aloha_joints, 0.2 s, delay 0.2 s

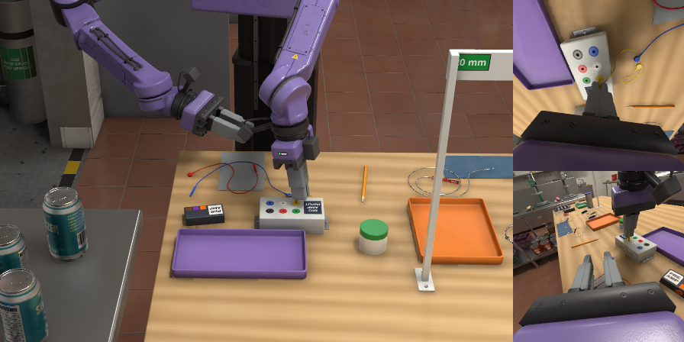R joints 69 35 86 90 -12 -25 91, 532 64 110, 17 95 -25, 98 -17 0, 22. L joints 107 -5 8 48 1 -70 115, 659 204 67, 4 17 -98, -98 18 -1, 4. Torso joints 791. Camera 2001 423 979, -82 -19 -54, -22 98 0
[1.876, -0.079, 0.131, 0.839, 0.020, -1.224, 2.007, 0.04, 1.196, 0.615, 1.505, 1.571, -0.210, -0.430, 1.583, 0.23, 0.791]

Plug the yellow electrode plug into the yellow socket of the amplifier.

[1.834, -0.079, 0.129, 0.801, 0.022, -1.229, 2.004, 0.00, 1.198, 0.607, 1.505, 1.558, -0.207, -0.437, 1.587, 0.23, 0.790]
